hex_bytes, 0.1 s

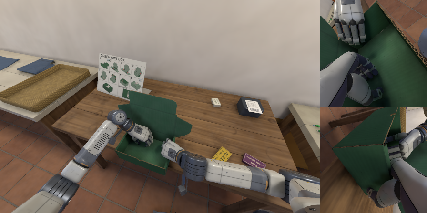R 59 604 294, 22 79 58, -94 1 35, 5, tips 17 38 121, 22 58 123, 4 59 122, -12 63 121, -28 65 109. L -94 623 339, 2 100 7, -97 0 24, 30, tips 17 -23 124, 21 -68 125, 4 -68 125, -13 -69 122, -28 -71 109. Base. Head -7 45. Camera 640, 0 70 71, 100 0 0

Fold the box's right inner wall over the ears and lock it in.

8028007F9800800800FFF8068108058008008007FF7DF8068007E28017FF7EC800800800800800800800D82800800800800800800800800800800800800800800800800800800800800
